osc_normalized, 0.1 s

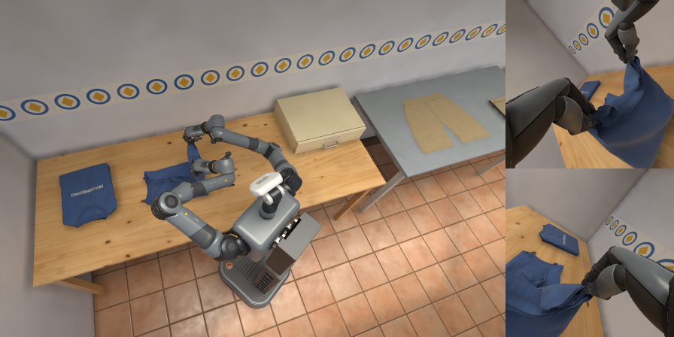R 649 -99 1089, 21 19 -96, 73 62 28, 0, tips 14 40 124, 24 48 124, 6 53 125, -13 47 121. L 488 -9 1089, 25 12 -96, -86 -43 -28, 0, tips 15 -38 123, 24 -51 125, 6 -51 125, -13 -48 121. Base. Camera -105 412 2379, 27 -42 -87, -76 -65 8

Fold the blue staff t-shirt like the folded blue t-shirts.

[-0.016, -0.071, 0.000, -0.011, 0.007, -0.023, 1.00, 0.000, 0.000, 0.000, 0.000, 0.000, 0.000, 0.000, 0.000, 0.000, 0.000, 0.000, 0.000, -0.003, -0.049, -0.002, -0.002, -0.014, -0.025, 0.99, 0.000, 0.000, 0.000, 0.000, 0.000, 0.000, 0.000, 0.000, 0.000, 0.000, 0.000, 0.000, 0.000, 0.000, 0.028]
